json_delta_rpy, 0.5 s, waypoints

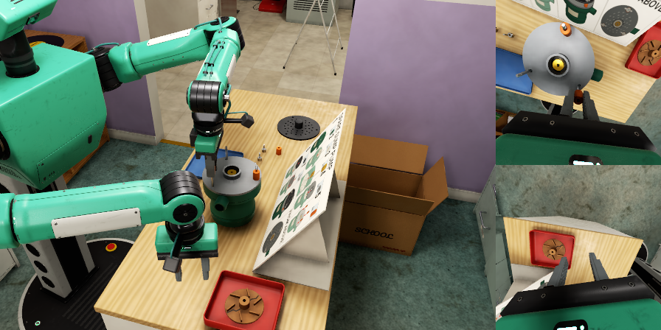R 687 -216 179, 1 0 -100, -86 -50 -1, 42. L 571 62 201, 0 0 -100, 33 -94 0, 17. Base. Camera 1014 -631 873, -34 70 -63, 90 45 1

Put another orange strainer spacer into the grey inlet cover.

{"right": {"position": {"x": -0.2, "y": -0.2, "z": 0.2}}, "left": {"position": {"x": 0.3, "y": -1.3, "z": -5.8}, "grip": 0.00}}
